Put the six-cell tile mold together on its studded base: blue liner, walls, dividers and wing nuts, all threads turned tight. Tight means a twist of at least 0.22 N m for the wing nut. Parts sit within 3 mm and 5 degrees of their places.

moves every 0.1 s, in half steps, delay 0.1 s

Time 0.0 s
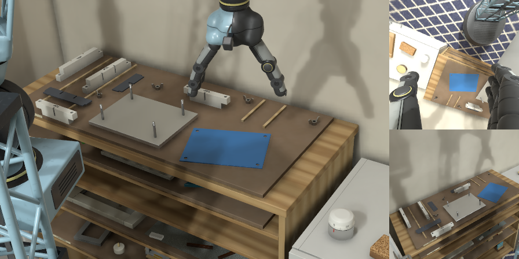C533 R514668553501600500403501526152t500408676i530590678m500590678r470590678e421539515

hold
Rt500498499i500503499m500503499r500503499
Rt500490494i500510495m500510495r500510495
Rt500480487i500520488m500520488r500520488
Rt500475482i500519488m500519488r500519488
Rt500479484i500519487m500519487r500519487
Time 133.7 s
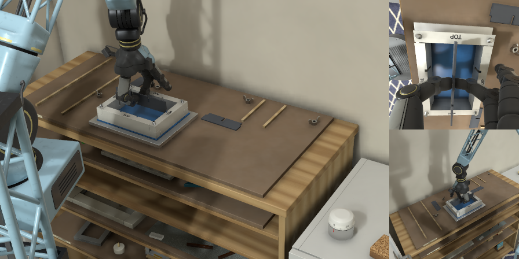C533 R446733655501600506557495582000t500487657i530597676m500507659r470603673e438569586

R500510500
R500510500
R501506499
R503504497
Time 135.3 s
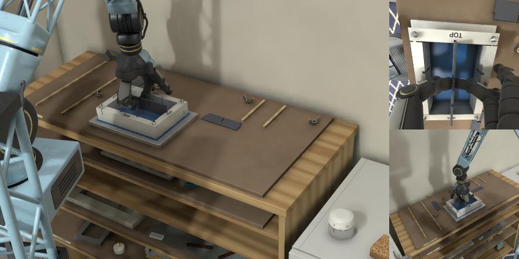C533 R447737655501600506557495582000t500487657i530595676m500507659r470603673e438570588

hold
hold
R500500500
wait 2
R500508500
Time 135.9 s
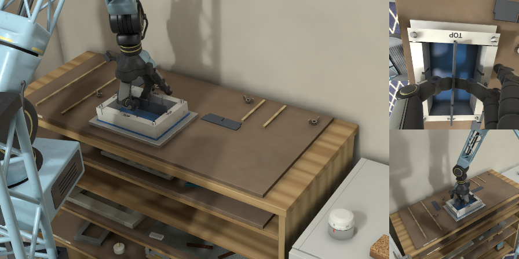C533 R447737655501600506557495582000t500487657i530595676m500507659r470603673e438571589

R500516500
R501514499
R501506499
R501502499
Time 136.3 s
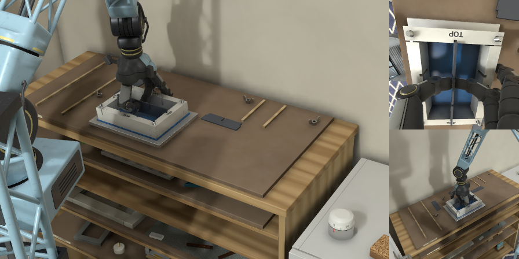C533 R447739655501600506557495582000t500487657i530595676m500507659r470603673e439572590

R500502500
R497502503
R494502502
R496502501
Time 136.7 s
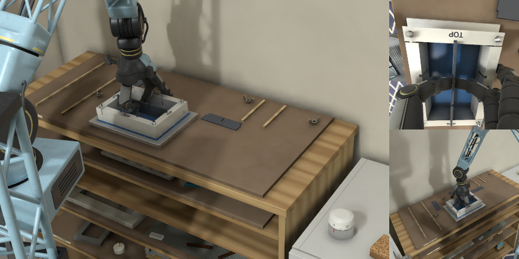C533 R446740655501600506557495582000t500487657i530595676m500507659r470603673e438572591

R499502499t500512494m500476481
R503502497
R504502496
R503502497
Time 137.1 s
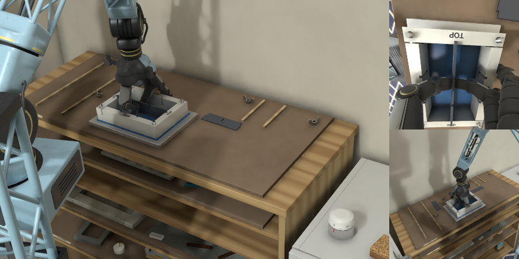C533 R446740655501600506557495582000t500487657i530595676m500507659r470603673e438572591

R500502500
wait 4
R500502500t500509496m500481486r500502499
Rt500503499m500493496r500501499
Rt500499500m500499500r500501500
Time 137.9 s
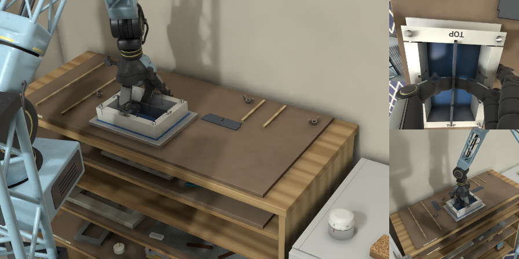C533 R447741655501600506557495582000t500487657i530595676m500507659r470603673e439573591

Rm500501500
Rr500497502
Rt500499500m500500499
Rt500496500i500504498m500503499r500501499
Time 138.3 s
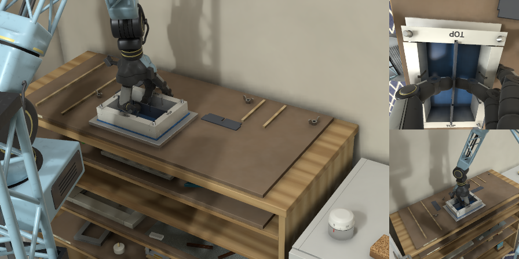C533 R447741655501600506557495582001t500486657i530595676m500510660r470604673e439573591

Rt500493500i500512494m500507499r500510493
Rt500492501i500520489m500508500r500516489
Rt500491501i500520488m500504500r500517488
Rt500492502i500516489m500502501r500512491
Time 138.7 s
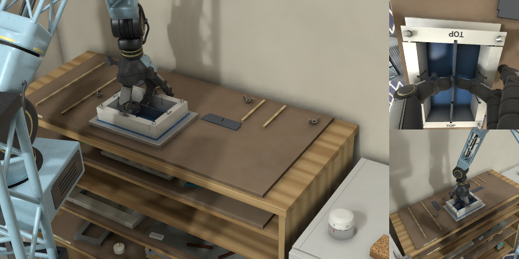C533 R447741656501600505557495582009t500483656i530606671m500515659r470610668e439573591

Rt500492502i500510492r500507493
Rt500492503i500506495r500505496
Ri500503497
Rt500492504i500503497m500503502
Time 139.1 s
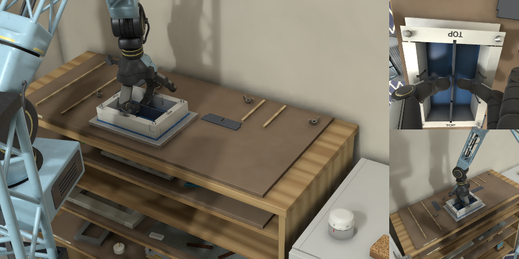C533 R447740656500600505557495582011t500481656i530622660m500515659r470622659e439573591

Rt500492504
R496498496t500489504i500504496m500506502
R496472496t500485504m500511502
R494446500501496499500t500481502m500515501
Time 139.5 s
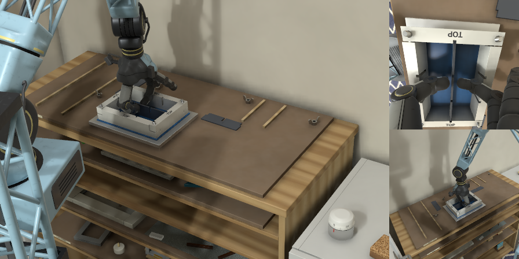C533 R447740656500600505557496582016t500477658i530621660m500517660r470624657e439573591

R492444521501478499500t500479502i500503497m500513500
R490462549500456497500t500489499m500509499e516502491
R486486571499440499500t500497501m500506499
R484496578499434499500t500503499
